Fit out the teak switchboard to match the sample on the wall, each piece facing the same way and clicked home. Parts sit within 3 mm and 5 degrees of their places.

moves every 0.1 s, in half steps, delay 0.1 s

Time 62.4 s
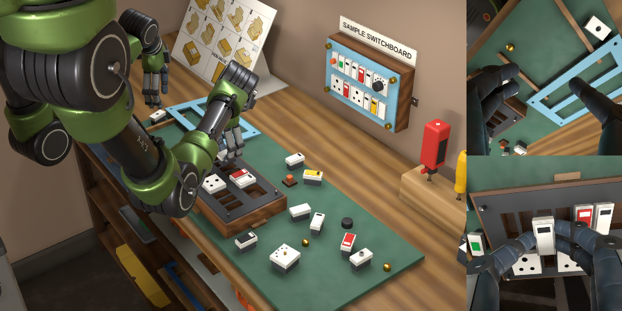C535 R484722567500600500554499416017t500483645i512517646m488518646e459672473 L441707613500600499524501597056t500537646i512464647m488464647e387682532

R499520497
R499520497
R499516497
R499512497501502498500
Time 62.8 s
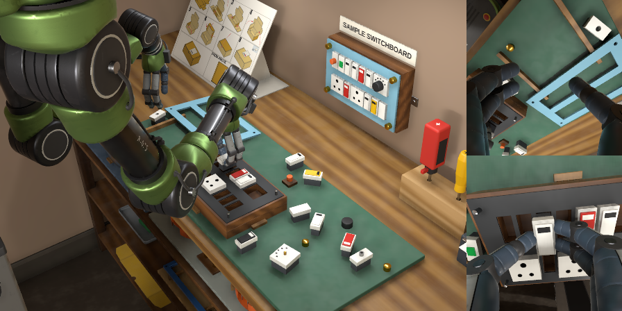C535 R484726567501600499554499416017t500483645i512517646m488518646e459671473 L441707613500600499524501597056t500537646i512464647m488464647e387682532

hold
hold
hold
R499498497
hold
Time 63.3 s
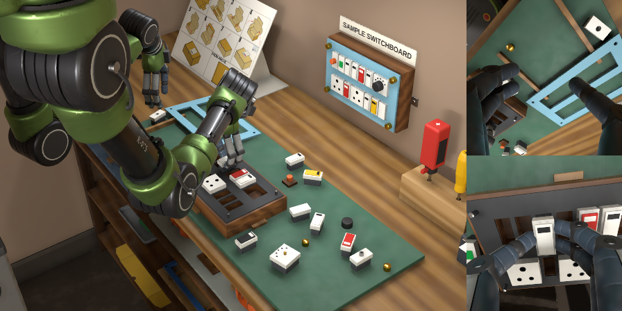C535 R484727567501600499553498415017t500483645i512517646m488518646e459672473 L441707613500600499524501597056t500537646i512464647m488464647e387682532

hold
R499504497t500523489i500479490m500479491
R499508497t500526487i500476489m500477490
R499514497t500527486
R499516497t500521491i500482493m500482493
R499514497t500507498i500494498m500494498 L499498497
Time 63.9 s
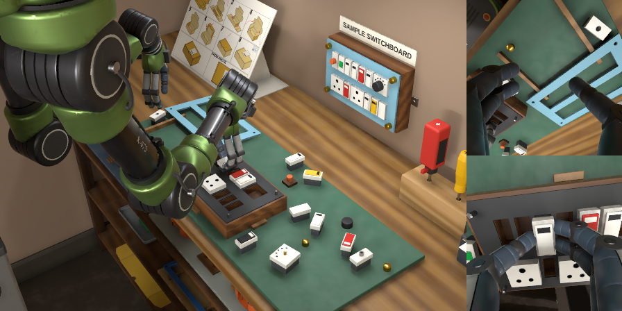C535 R484728567502600499553498415016t500484644i512517646m488517646e459672473 L441707613500600499524501597056t500537646i512464647m488464647e387682532

R499510497t500499500i500501500m500501500
Rt500498500i500502500m500502500
R499500497t500497500i500503500m500503500
R499482497t500496500i500504500m500504500
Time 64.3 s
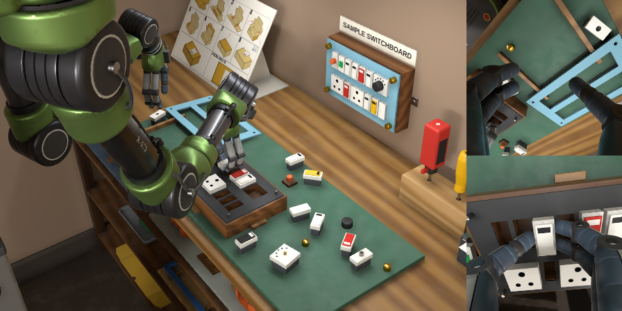C535 R484729567502600499553498415021t500481645i512519646m488519646e459672473 L441707613500600499524501597056t500537646i512464647m488464647e387682532

R500462496t500493500i500505500m500505500
R506456487497500498500m500503500
R513466475491500495500i500502500m500502500
R518480466487500494500
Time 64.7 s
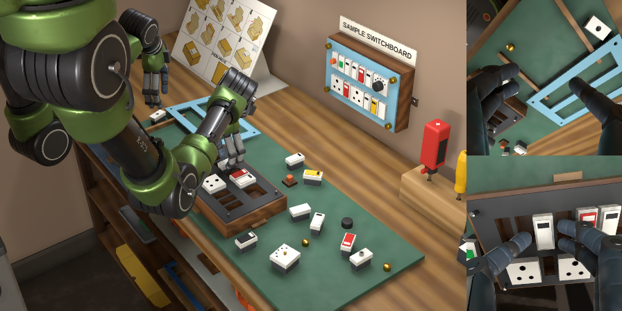C535 R484724566502600498553497415031t500475645i512524646m488524646e459672473 L441707613500600499524501597056t500537646i512464647m488464647e387682532

R521492466487500494500
R514506476490500497500
R508520486495500497500
R501528494
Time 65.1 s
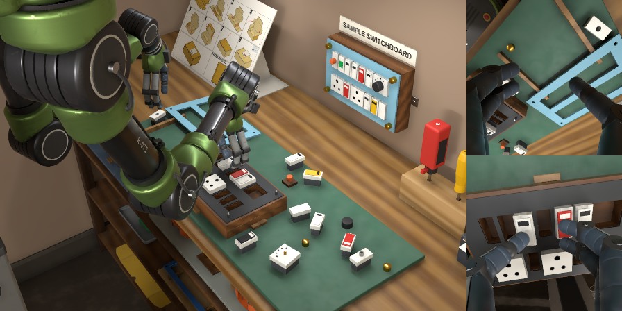C535 R487723562505600492553491416033t500474645i512524646m488524646e459672472 L441707613500600499524501597056t500537646i512464647m488464647e387682532

R499530497t500500501
R499530495t500498502
hold
R501518494t500496502
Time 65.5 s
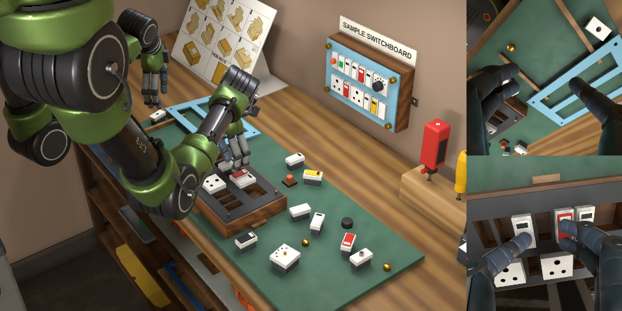C535 R487726562505600493553491416029t500478644i512524646m488524646e459672472 L440707613500600499524501597056t500537646i512464647m488464647e387682532

hold
Rt500494503
Rt500493503
R501508494t500492503i500501500m500501500
R501494494t500491503
